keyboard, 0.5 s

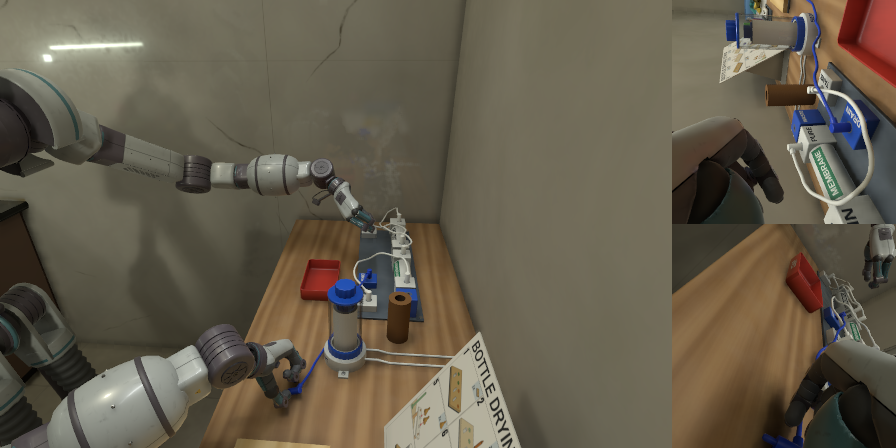R -100 710 618, 39 92 -5, 27 -6 96, 13, tips 24 35 133, 26 82 135, 8 55 93. L 123 565 1145, 81 58 -1, -2 5 100, 13, tips 24 -35 133, 26 -82 135, 9 -54 93. Base. Camera 724, 0 44 90, 100 1 0

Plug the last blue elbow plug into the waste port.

R> d8 f14 s3
